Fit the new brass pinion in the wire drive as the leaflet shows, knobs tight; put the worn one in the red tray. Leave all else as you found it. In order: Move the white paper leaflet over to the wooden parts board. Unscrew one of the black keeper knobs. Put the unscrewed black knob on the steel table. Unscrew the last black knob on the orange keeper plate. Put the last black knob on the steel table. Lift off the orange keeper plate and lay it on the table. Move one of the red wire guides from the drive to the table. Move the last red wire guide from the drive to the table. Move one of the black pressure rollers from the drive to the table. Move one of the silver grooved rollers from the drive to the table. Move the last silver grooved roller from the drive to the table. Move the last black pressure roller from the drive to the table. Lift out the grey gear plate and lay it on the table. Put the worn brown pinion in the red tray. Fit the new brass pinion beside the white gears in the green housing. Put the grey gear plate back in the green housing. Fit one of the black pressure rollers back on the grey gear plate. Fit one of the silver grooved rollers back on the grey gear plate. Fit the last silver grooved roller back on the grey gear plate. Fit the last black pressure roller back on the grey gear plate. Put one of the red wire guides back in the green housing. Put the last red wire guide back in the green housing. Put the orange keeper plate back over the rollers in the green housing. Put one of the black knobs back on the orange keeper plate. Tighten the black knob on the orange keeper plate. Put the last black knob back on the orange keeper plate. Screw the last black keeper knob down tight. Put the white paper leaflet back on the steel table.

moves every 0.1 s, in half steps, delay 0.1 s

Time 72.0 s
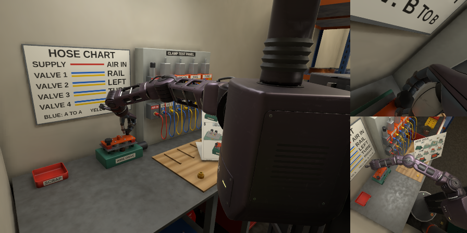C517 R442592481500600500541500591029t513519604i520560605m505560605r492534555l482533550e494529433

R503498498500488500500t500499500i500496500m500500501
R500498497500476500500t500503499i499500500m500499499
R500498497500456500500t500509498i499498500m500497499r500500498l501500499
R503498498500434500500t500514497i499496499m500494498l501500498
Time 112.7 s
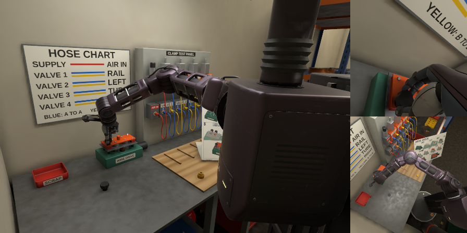C517 R428593452501600500470501595024t513521604i521557605m506558605r492533549l482533544e496521434

R503498498501388502500r499501499l500501499
R502498496498390501500
R502498496498402501500
R503498498498416501500
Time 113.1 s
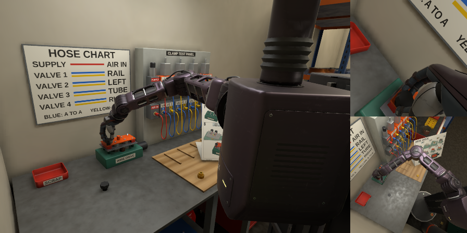C517 R428593452501600500413501550024t513521604i521557605m506558605r491534548l482534543e511525442

R502498499500422500500i498490497r500501499l500501499
R502498499500426500500
R502498499500426503500
R502498499498422501500e480542490
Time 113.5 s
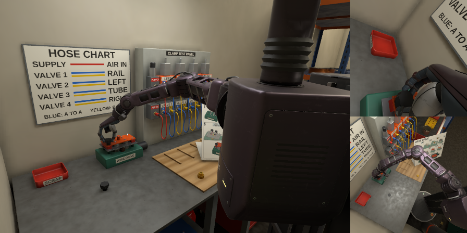C517 R428593452501600500400501500024t513521604i520557605m505558605r492535547l482535543e514527443

R500498500500412500500
R500498497500410500500
R499498496500438503500
R502498496500472503500
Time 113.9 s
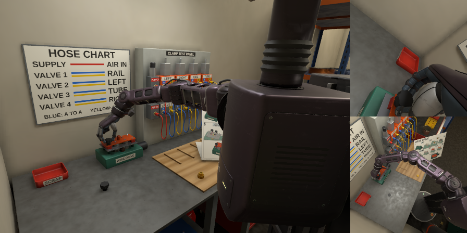C517 R428593452500600500416500446024t514521604i520557605m505557605r492535547l482535543e506534440

R502496496500494500500
hold
Ri498491498m500492497r500501500
R502498496500504500500t500509498i499496499m500496499
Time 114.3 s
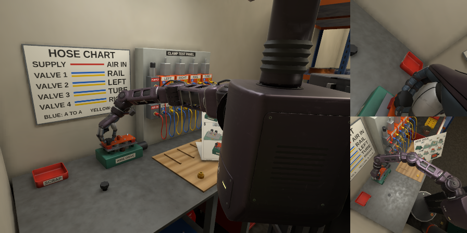C517 R428593452500600500419500441024t514520604i520557605m505557605r492535547l482535543e503535439

R502498496500510500500t500499500i500501500m500501500r500499500
R502498496500526500500t500498500i500502500m500502500r500499500
R502498499502548499500t500496500i500504500m500504500
R503498498502568499500t500496500i500506500m500506500r500500502l500499502
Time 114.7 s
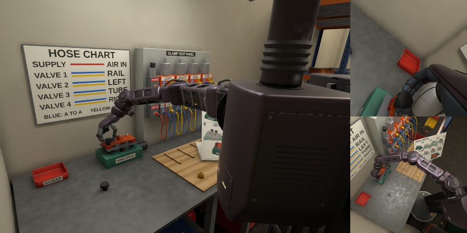C517 R428593452500600500413500452028t513518604i520559605m505559605r492535547l482535542e506534440

R503498498501576502500r500499505l500498505
R502498496500580503500r500499504l500499504
R502498496498580501500
R499498496498582501500r500501503l501499502
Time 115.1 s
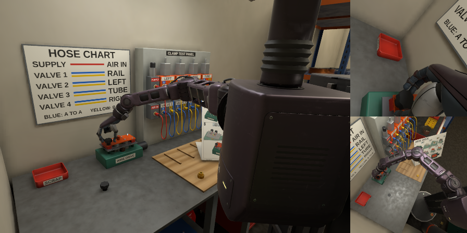C517 R429593452500600500400500501037t513514604i520564605m505564605r492534551l482534547e514531444

R499498496500582500500t499500500r500501503l501499503
R499498498500594500500
R500498500501608502500r500500502
R500498500503616500500l500500501
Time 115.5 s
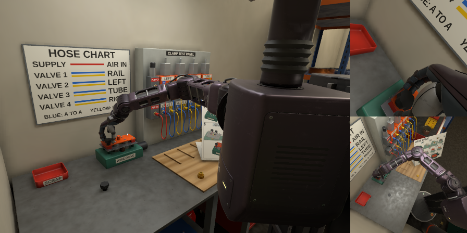C517 R429592452501600499418501557038t512514604i520564605m505564605r492534554l482533549e514529443

R499498498502618499500e425498466
R500500497502616499500e405486453
R500500497502616499500
R502500496500614497500e394464424
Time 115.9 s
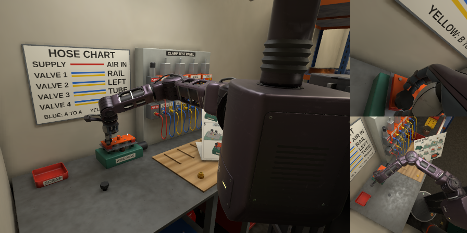C517 R428593452500600499482501598038t512514604i520564605m505564605r492534555l482533550e500529437

R505500496500614497500e384458402
R498488501503588500500e408462406
R497486500504546502500e445484443
R499492498501514502500
